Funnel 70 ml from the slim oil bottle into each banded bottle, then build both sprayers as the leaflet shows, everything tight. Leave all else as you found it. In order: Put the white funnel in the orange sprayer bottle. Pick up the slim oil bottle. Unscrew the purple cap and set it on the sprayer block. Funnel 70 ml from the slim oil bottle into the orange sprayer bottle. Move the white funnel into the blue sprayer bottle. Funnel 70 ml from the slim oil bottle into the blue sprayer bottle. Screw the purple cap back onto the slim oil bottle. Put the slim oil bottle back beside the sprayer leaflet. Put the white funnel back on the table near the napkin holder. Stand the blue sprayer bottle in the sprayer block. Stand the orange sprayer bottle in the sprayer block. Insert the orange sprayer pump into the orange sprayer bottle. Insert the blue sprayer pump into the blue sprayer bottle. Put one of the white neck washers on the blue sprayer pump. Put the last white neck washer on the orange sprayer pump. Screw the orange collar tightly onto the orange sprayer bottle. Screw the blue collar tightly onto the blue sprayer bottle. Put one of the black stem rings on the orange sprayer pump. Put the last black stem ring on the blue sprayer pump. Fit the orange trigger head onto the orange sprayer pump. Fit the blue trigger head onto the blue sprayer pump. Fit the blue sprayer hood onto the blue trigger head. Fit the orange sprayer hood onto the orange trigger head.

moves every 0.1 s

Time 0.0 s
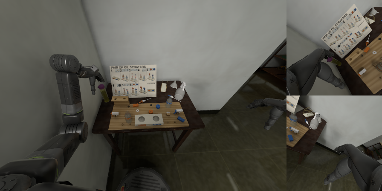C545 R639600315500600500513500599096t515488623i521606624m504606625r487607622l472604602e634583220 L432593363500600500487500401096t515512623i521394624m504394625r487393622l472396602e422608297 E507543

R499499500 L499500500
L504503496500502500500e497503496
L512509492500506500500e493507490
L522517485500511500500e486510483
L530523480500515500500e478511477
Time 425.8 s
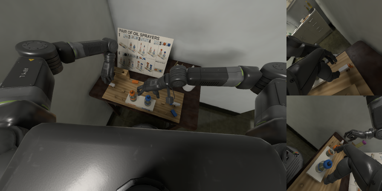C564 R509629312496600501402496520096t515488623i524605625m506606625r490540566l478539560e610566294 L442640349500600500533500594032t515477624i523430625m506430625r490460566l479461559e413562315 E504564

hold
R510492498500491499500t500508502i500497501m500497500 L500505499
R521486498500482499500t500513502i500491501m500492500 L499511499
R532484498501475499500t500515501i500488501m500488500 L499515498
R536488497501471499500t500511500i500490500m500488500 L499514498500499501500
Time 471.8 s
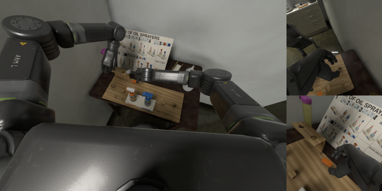C564 R489653359472596502503499600038t515520624i524573626m506573625r490540566l478539560e575585305 L444620357471594519525488596028t515475625i524432625m506432625r490460566l479461559e419548319 E504564

R497515508499518501500
R500506502500508500500
hold
hold
hold
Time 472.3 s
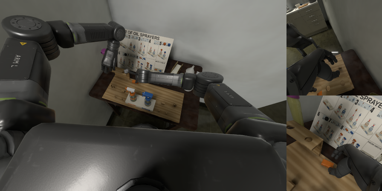C564 R489656360471596504515500599038t515520624i524573626m506573625r490540566l478539560e570589304 L444620357471594519525488596028t515475625i524432625m506432625r490460566l479461559e419548319 E504564

R497510500
R494521500
R493524500
R495518500
R497509500
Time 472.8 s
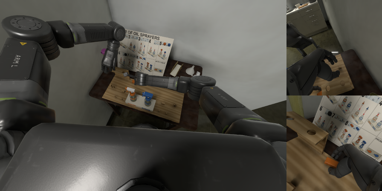C564 R486664361471596504514500599038t515520624i524573626m506573625r490540566l478539560e566593302 L444620357471594519525488596028t515475625i524432625m506432625r490460566l479461559e420548319 E504564

R500504499
hold
hold
Rt500504500i499496500m500498500
Rt500509500i499491500m500492500
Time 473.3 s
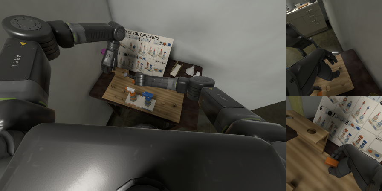C564 R486664361471596505514499599034t515522624i524571626m506572625r490540566l478539560e565593302 L444620357471594519525488596028t515475625i524432625m506432625r490460566l479461559e420548319 E504564

Rt500513500i500487500m500489500
R501500498i500494500m500489501
Rt500504500i500494500m500496501
Rt501507498i499494498m500498499
Rt502521492i498487495m499492495r500500497l501501498
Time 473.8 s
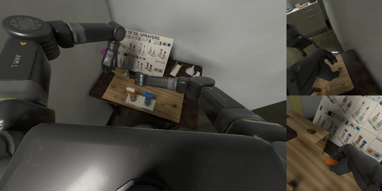C564 R486664361471596505514499599019t515529625i524562626m507564625r490540566l478539560e565593302 L444620357471594519525488596028t515475625i524432625m506432625r490460566l479461559e420548319 E504564

Rt504533485i497483493m499485492
Rt505534484i497482493r500500497l501500497
Rt504532486m499486494r500500497l501500497
R501498499t505534484i497481492m499485493r500500497
R503490499t505536483i497480492m499484493r500500497l500500498e505493504
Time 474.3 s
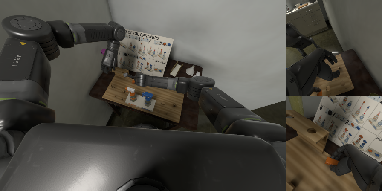C564 R486664361471596504514500599016t515531624i524562625m506563624r490540561l479540555e565593302 L444620357471594519525488596028t515475625i524432625m506432625r490460566l479461559e420548319 E504564

R505480499t505533485i497481493m499485494r500500497l500500498e510488506
R507473498t504525490i497485495m499489496l500500498
R507474498t504524491i497486495r500501497l500501498
R505483498t503523491i498486495m500490495l500501498
R503492499t503522492m500490496
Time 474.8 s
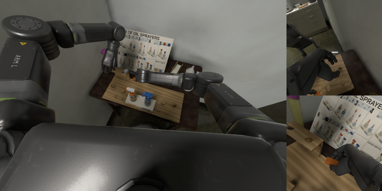C564 R489655360471596504515500599017t515531624i524562626m506563625r490541557l479541552e570589304 L444620357471594519525488596028t515475625i524432625m506432625r490460566l479461559e419548319 E504564

Ri498486495r499501499l500501499
Rt503523492l500501499
Rt503524491r500501499
R500493495
R499483487500502500500
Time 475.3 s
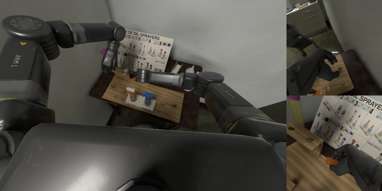C564 R489653359471596504515500599017t515531624i524562626m506563625r490542556l478542551e571588304 L444620357471594519525488596028t515475625i524432625m506432625r490460566l479461559e420548319 E504564

R498471477501504500500t504525490i497485495m499489495r499501499
R497461468501506500500t504526490e507491503
R497455462501506500500t504529488i497483494m499487494e505489505
R496453460501506500500t505533485i498481492m500485493r500501500e501488506
R496454460501507500500t505536483i497479492m500484493e495491506
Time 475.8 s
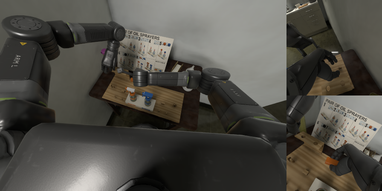C564 R487634344472595509524498597016t515531624i524562626m507563624r490543556l478542551e574585306 L444620357471594519525488596028t515475625i524432625m506432625r490460566l479461559e420548319 E504564

R496452461501507500500e490490507
R496457459501507499500e484493506
R495463454501508499500t505534484i498480492e476498504
R495479456501507499500e476504501
R496499466501505500500t504532486i498481493m498486494e481509498
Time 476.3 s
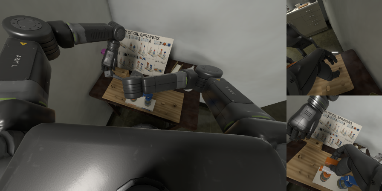C564 R485618324473595515536495593016t515531624i524562626m507563625r490543556l478542551e566583308 L444620357471594519525488596028t515475625i524432625m506432625r490460566l479461559e420548319 E504564

R498510481500503500500t504531487i497482493
R500508491500502500500t504527489i497484494m498488494
R501502497t503520493i498488495m499491496
hold
Ri498488496
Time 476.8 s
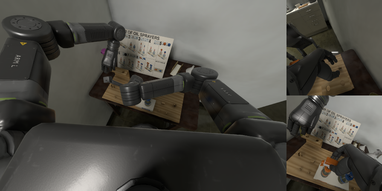C564 R484621321474595516538495592017t515531624i524562625m506563624r490543556l478542551e563585307 L444620357471594519525488596028t515475625i524432625m506432625r490460566l479461559e420548319 E504564

Rt503524491i498486495m500490496
R500501499500499500500t504526490m500489495
R500503498i498485495
R501505498
R501506499t503526490
